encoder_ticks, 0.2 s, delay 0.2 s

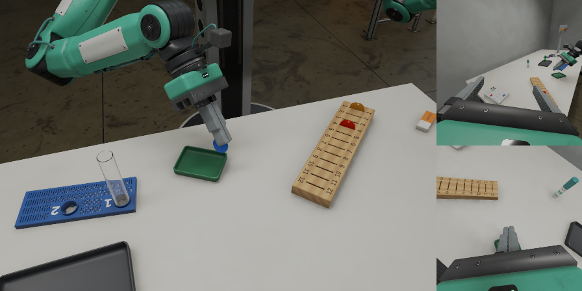R joints 24 48 -24 123 -138 77 -4, 587 -275 86, 62 20 -76, 61 -73 30, 0. L joints 17 37 3 115 90 -55 130, 608 260 242, 62 -78 -10, -77 -58 -27, 110. Torso joints 585. Camera 998 -418 485, -68 22 -69, 35 94 -4
2319,2592,1778,3448,483,2928,2004,0,2245,2464,2084,3358,3068,1422,3530,110,585

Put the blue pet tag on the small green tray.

2229,2663,1802,3465,453,2864,1983,0,2246,2464,2084,3357,3067,1422,3531,110,585
